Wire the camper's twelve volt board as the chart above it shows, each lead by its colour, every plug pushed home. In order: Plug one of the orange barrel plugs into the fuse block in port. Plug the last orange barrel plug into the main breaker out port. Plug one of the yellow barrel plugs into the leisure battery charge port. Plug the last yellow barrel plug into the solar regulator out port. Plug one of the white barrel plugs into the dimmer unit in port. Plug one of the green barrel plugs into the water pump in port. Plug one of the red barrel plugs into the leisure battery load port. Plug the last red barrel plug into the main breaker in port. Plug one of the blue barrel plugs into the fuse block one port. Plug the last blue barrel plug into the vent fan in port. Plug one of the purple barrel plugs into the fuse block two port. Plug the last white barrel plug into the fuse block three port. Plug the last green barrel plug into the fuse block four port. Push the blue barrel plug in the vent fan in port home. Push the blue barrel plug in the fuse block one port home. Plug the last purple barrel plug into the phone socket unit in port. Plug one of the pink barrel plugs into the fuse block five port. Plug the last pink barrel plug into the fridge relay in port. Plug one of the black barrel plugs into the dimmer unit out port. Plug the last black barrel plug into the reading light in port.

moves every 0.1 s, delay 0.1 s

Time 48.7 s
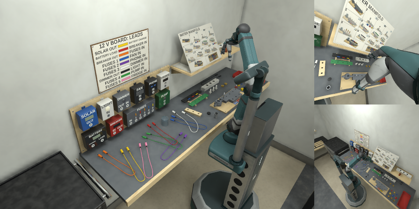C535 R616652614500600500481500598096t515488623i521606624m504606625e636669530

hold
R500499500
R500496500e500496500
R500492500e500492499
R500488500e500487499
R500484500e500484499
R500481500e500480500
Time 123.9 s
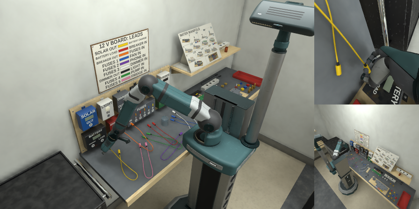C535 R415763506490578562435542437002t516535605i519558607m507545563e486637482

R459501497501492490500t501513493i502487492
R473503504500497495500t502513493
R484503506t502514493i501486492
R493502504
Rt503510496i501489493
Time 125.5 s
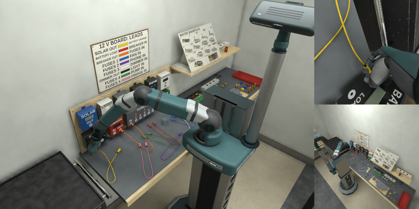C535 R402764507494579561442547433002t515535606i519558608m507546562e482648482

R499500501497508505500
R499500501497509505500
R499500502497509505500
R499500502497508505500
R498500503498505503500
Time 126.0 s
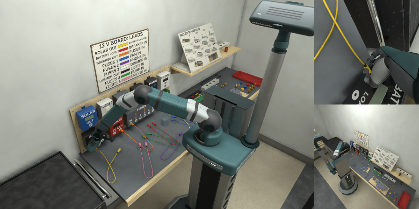C535 R401765508496582558428538442002t515535606i519558608m507546562e483647483

R496500504
R496500505
R496499505500500500500t501507497m500500501
Rt501509496i501491494
R497499503t501510496i501489493
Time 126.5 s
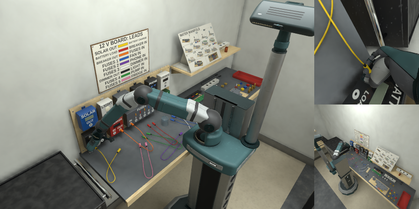C535 R400765509497582558428538442002t515535605i520558608m507546563e482648483

Rt501512495i501488492
Rt502513494i503486491
Rt502515493i503485490
hold
hold
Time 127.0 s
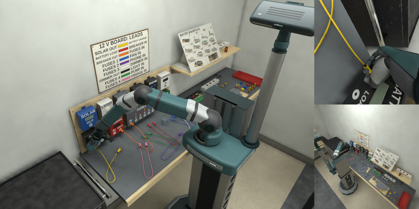C535 R400765509497582558428538442002t515535605i519558608m507546563e482648483

R496499503t502514493
R495499505500501500500
R494499506
R493499507
R493498506
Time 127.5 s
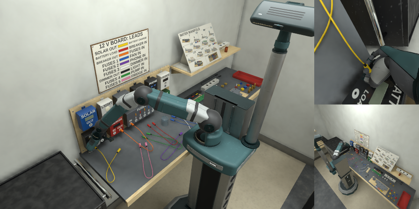C535 R399765510497582558427538442001t515536605i520558608m507546563e482650484

hold
hold
hold
R495499504
R494500504
hold
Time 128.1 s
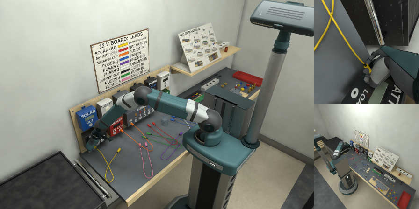C535 R399765510497582558428538442001t515536605i520558608m507546563e482650484

hold
Rt501513495
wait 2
Rt500507497i500492495
R496499503t500500499i500499500
R497499502t500498500i500502500
R498499501t500495502i501504500
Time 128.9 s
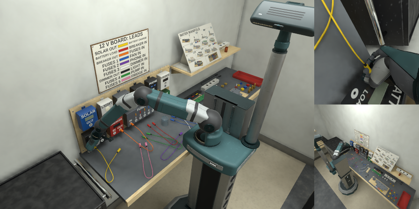C535 R398765511497582558427538443003t516534604i520559608m507546563e482650484

R499496498t500494501i500507499m500499503
R500491494500499500500t501494501i499507500m500499506
R504484487500498500500t501497500i498504500m500500506
R509480481500497500500i498500501m500500506
R514480477500497500500m500499505
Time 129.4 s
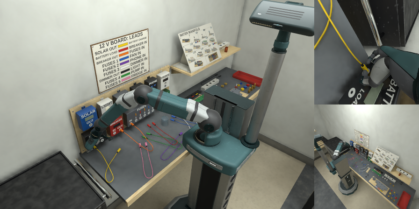C535 R400759506495582557429537441013t517528606i518566607m507545570e484643481

R519482478500497500500m500499504
R523486485500499501500t501500501
R526490493500501502500
R534492502499504503500m500500501
R540493508499505505500
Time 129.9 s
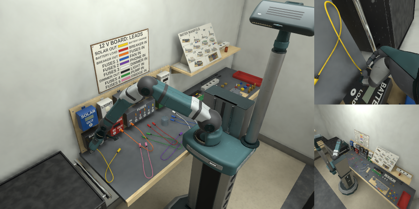C535 R411752499492582557428535440012t517527607i518566608m507544574e490629478

R535494509500505504500
R524496507500503503500
R511499504500502501500
R504500502
hold
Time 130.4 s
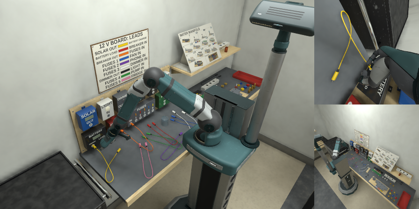C535 R424750502491581558423531444012t518527607i518566608m507544574e495622480

hold
B501500500
B507500498
B520500494
B534500491
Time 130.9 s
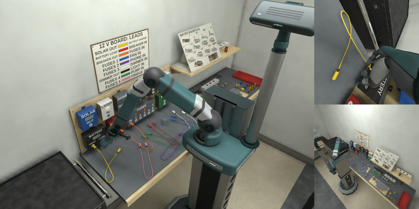C535 R422750502491581557422530445012t518527607i518566608m507544574e492622478

B546500488
B555499485
B561499483
B563499484
B561499485
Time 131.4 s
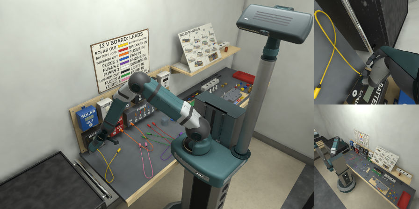C535 R402750489495581558420531449012t518527607i518566608m507544574e472622462

B555499485
B546500488
B534500491
B520500494
hold
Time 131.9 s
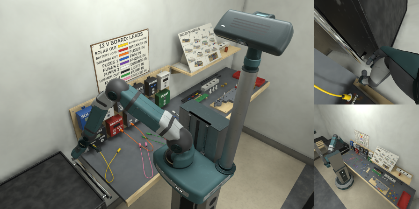C535 R387750481497581558418531453012t518527607i518566608m507544574e456622451

hold
hold
hold
hold
R500500500
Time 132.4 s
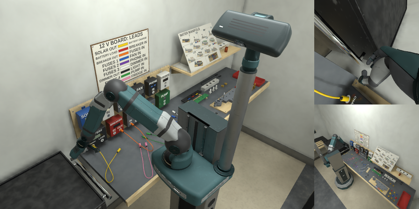C535 R387750481497581558418531453012t518527607i518566608m507544574e456622451

hold
hold
R504501503500501501500
R511502508500503502500
R522503515500506504500
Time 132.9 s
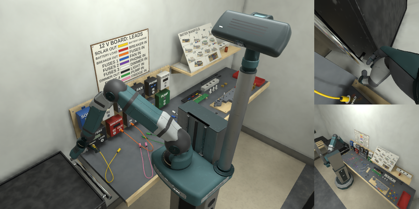C535 R389751482497581558416530454012t518527607i518566608m507544574e456622452

R530504521500509506500
R541507528501511507500
R548509534501514508500
R552510537502516509500
R553511538502516509500
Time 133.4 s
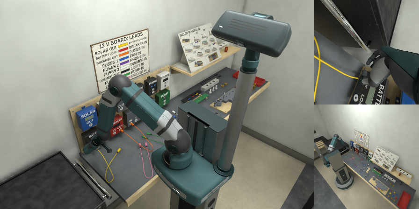C535 R411754497499580560405518475012t518527607i518566608m507544574e462621462

R552516537503516509500
R548522534503515508500
R537529527502512506500
R525531518502508504500
R514526510
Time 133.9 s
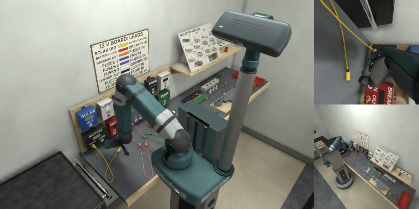C535 R431765511503578562400506498012t518527607i518566608m507544574e463633478

R507518504501502500500
R502509502
R501503501500500500500
hold
hold
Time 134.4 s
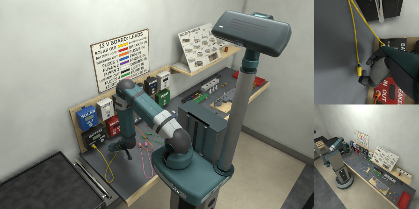C535 R434771513504578563400505500012t518527607i518566608m507544574e462638481

hold
R499505501
R500511502
R501515504500501500500
R502515505
R502512506500502500500
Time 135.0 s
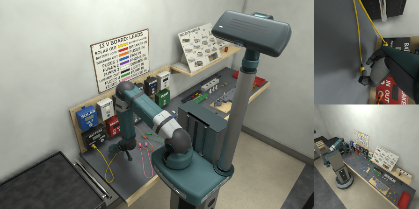C535 R434777514505578563400506501012t518527607i518566608m507544574e461644483

R502508506
R502504504
Ri500501501
hold
hold
Rt500505500i500497502
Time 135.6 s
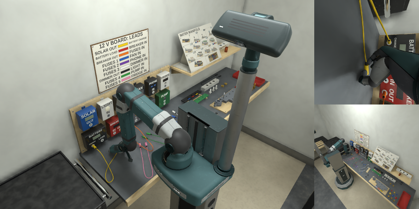C535 R434778516505578563400505502011t518528607i518565607m507544574e461645484

Ri500496501
hold
Rt500503500i500496501
Ri500496501
Rt500498500
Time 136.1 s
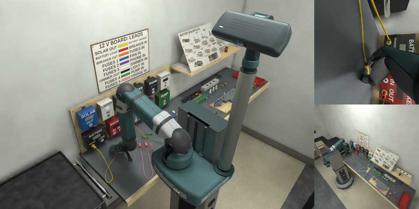C535 R434778516505578563400505502004t517533607i518561607m507544574e462645484

Rt500500499i500498500
Rt501507496i501494497m500500497
Rt502514493i503488494
Rt502514493i503487493m500500497
R502499499i502487494m500500497
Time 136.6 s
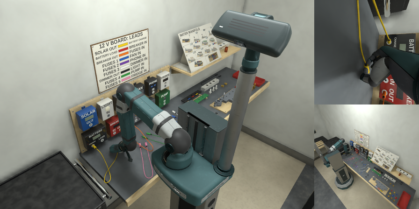C535 R434777516505578563400504503002t518535606i522559606m507544571e462645484

R503494498t502514493m500500497
R502487500i500487494m500500497
R501482501t502511494i501490495m500500497
R501485501t501506496i497494497m500500497
R500493500t502504498m500500497
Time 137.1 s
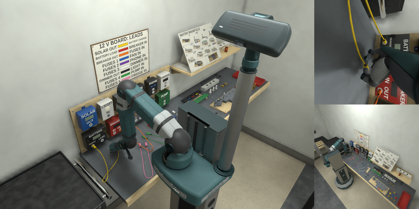C535 R435771516506578563400505502002t517535606i520559607m507544566e464639482

Rm500500497
Rt502506497i500495497m500501498
hold
hold
hold
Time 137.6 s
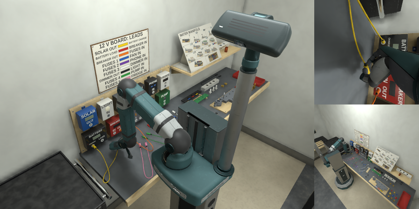C535 R435771516506578563400506502003t518534606i518558607m507545563e464638482

R498495499500498498500
R494488497500495495500
R489477495501490491500
R484467492502486486500
R478457489502480482500t501507497i501494498m500500499
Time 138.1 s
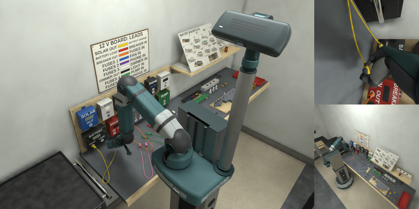C535 R429760513507575565403522486003t519534606i518558607m507545563e466628476

R474449488502476479500
R472444487501474478500t500509496i501493497
R471443486501473478500t501511494i502492495
R472444486501473479500t501512493i502490494
R472449489500474481500t501513493i502489494
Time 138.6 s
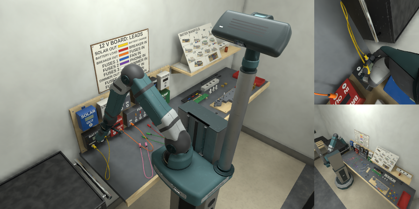C535 R415731507502571570435554447002t519534606i518558607m507545562e475608459

R473462497500480485500t501515492i502488493
R474476505499487490500
R480491509499494495500t501516491i503486493
R487499509
R494502505500500500500
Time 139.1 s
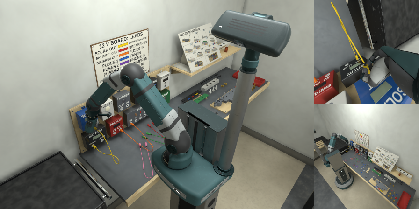C535 R405723510499572570452561437002t518534607i518558608m507545562e473609458

Rt501512493i502490494
R500500500t500508496i501493497m500501499
Ri501494497m500501500
hold
hold
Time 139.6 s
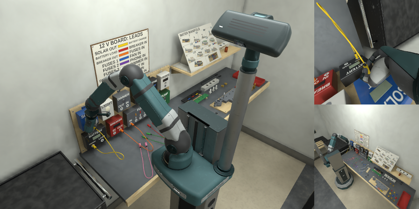C535 R404723510499572570452561437003t518534607i518558608m507546562e473609458

R500500500
hold
hold
hold
hold
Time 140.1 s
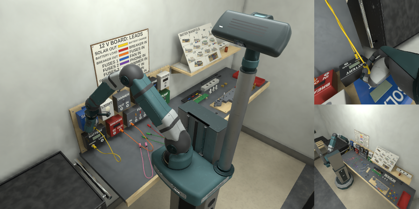C535 R404723510499572570452561437003t518534607i518558608m507546562e473609458

R498500501498502498500
R497500503496505497500
R496500504
R495499505499502499500
R496499505
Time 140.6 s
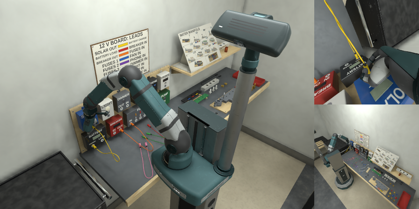C535 R403723511505574567451560437003t518534607i518558608m507546562e471611460

R495499505i501493496
Rt501510495i502491495
Rt500511494i502490494
Rt500513493i502488493
Rt500514493i502487493
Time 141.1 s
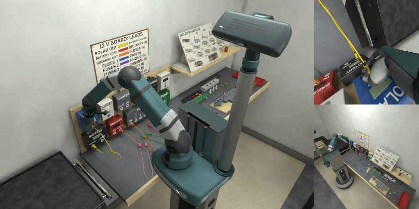C535 R402723512505574567451560437002t519535606i518558607m507546562e470612460

Rt500516491i503486491
hold
hold
hold
hold
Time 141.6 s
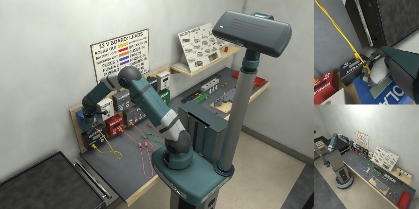C535 R402723512505574567451560437002t519535606i519558607m507546562e470612460

hold
hold
R496499504
R494500505
R493500506
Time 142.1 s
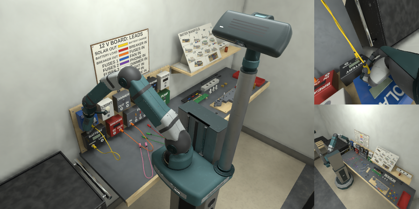C535 R402723512505574567451560437002t519535606i519558607m507546562e470612460

R492499507
R493499507
hold
hold
hold
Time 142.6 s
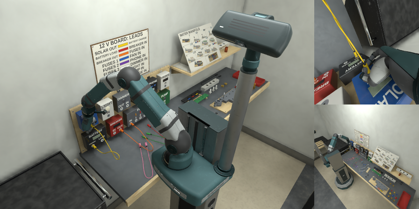C535 R401723513505574567451560437002t520535606i519558607m507546562e469613461

R496499505
R496500505500501500500
R495500505
hold
hold
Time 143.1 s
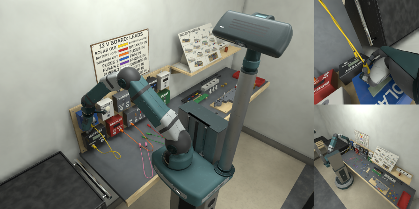C535 R401723513506574567451560437002t520535606i519558607m507546562e469613461

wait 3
R496500504t499508496i501492496
R497500504t500499500i500499500
R498500503t500498500i500502500
R499499502t500496501i500504500
R500496498500499500500t499493501i499507500m500499503
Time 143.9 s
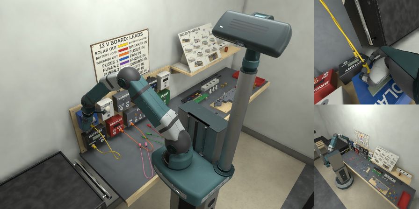C535 R400723514506574567451560437004t521533606i520560607m507546562e469613461

R500492493t498493501i499508500m500498507
R503486485500498500500t497496500i498505500m500498507
R507482480500497500500i499501501m500499507
R513481477500497500500m500500505
R517482477
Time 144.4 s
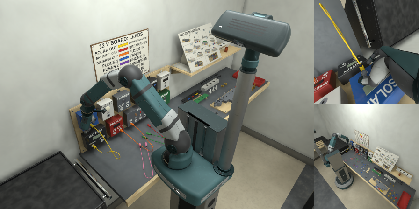C535 R402717507503574567453560436014t518526607i518567608m507543571e474607455

R517485484499503501500
R516487495498509502500m500500501
R517488508497520505500
R520489517495529507500
R525492523494536509500
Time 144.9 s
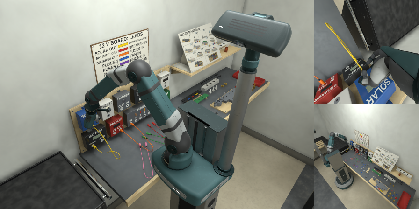C535 R413709505514577562434554448014t517526607i518567608m507543574e483600452

R528497527493541511500
R529509528493542513500
R528523527493541513500
R525542523494536512500
R521555519495529510500
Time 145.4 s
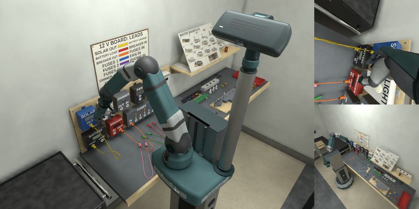C535 R427715516531588536406534499014t517526607i518567608m507543574e487601459

R515556513497520507500
R510549509498513505500
R506535505499507503500
R504521503500504502500
R502510501
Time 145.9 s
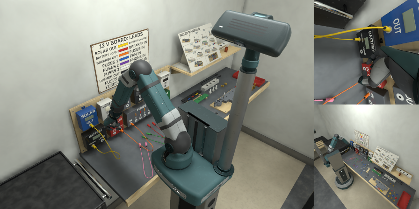C535 R433739521530593522406525525014t517526607i518567608m507543574e480610470

hold
hold
hold
B500500498
B500500491
B501500480
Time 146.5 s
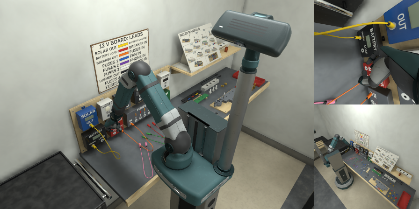C535 R433741521530593522406524526014t517526607i518567608m507543574e480611471

B501500469
R500500501 B502500460
R501500501 B502500451
B502500442
B502500435
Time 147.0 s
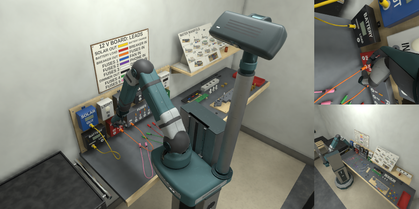C535 R445741534533593518411524539014t517526607i518567608m507543574e485611478

B503500429
R500500500500501500500 B503500424
B503500420
B503500418
R501500500 B503500418
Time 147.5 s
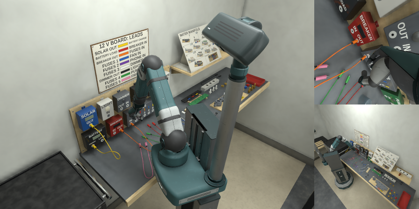C535 R477741555536593507427524564014t517526607i518567608m507543574e497611489

B503500418
B503500420
B503500423
B503500428
B503500434
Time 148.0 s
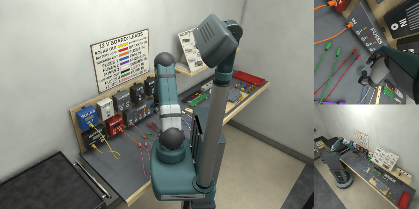C535 R508741565537593497446524581014t517526607i518567608m507543574e512611496

B503500442
B502500449
R499500500 B501500458
B501500468
B501500479
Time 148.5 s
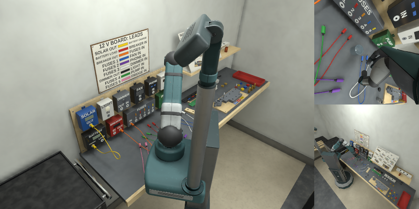C535 R532741566535593490463524590014t517526607i518567608m507543574e521611498

B501500489
R499500500500499500500
hold
R500500500500500500500
hold
